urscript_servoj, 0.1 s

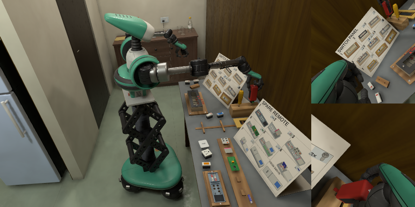R joints 98 21 -115 46 -109 58 -132, 711 -272 202, -5 -24 -97, 96 -28 2, 36, tips 15 19 125, 24 69 125, 7 70 125, -10 40 61, -21 40 56. L joints 112 88 -101 131 83 -60 21, 411 254 288, -1 0 -100, -91 42 1, 7, tips 17 -31 106, 18 -63 108, 7 -43 74, -10 -40 66, -21 -39 60. Torso joints 324. Base. Camera -162 -1321 993, 16 81 -56, 96 -26 -10
servoj([1.7043, 0.3687, -2.0000, 0.7960, -1.9012, 1.0101, -2.3017]) # right
rq_move(160) # right
set_thumb([0.015, 0.019, 0.125]) # right
set_index([0.024, 0.069, 0.125]) # right
set_middle([0.007, 0.070, 0.125]) # right
set_ring([-0.010, 0.040, 0.061]) # right
set_little([-0.021, 0.040, 0.056]) # right
servoj([1.9474, 1.5363, -1.7712, 2.2821, 1.4470, -1.0521, 0.3692]) # left
rq_move(236) # left
set_thumb([0.017, -0.031, 0.106]) # left
set_index([0.018, -0.063, 0.108]) # left
set_middle([0.007, -0.043, 0.074]) # left
set_ring([-0.010, -0.040, 0.066]) # left
set_little([-0.021, -0.039, 0.060]) # left
set_torso([0.324])
set_base([0.000, 0.000, 0.0000])

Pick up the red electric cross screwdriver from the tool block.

rq_move(198) # right
set_thumb([0.018, 0.054, 0.113]) # right
set_index([0.022, 0.050, 0.120]) # right
set_middle([0.006, 0.052, 0.119]) # right
set_ring([-0.010, 0.040, 0.059]) # right
set_little([-0.021, 0.041, 0.054]) # right
servoj([1.9471, 1.5376, -1.7712, 2.2825, 1.4498, -1.0510, 0.3634]) # left
set_middle([0.007, -0.044, 0.074]) # left
set_base([0.000, 0.000, -0.0001])
